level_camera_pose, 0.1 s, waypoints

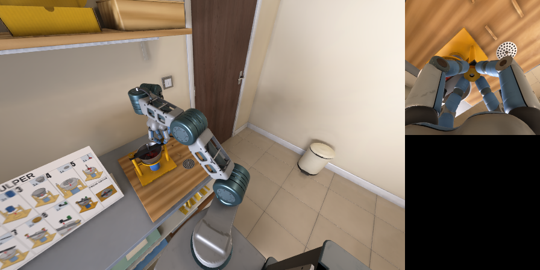R -213 496 534, -1 100 0, 70 0 -72, 22, tips 0 -21 158, 20 0 157, 0 20 158, -22 0 157. Base. Camera 702, 0 66 75, 100 0 0
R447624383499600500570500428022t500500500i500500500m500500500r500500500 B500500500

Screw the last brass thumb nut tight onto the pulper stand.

R447624383499600500570500429008t500503499i496500499m500495498r504500499
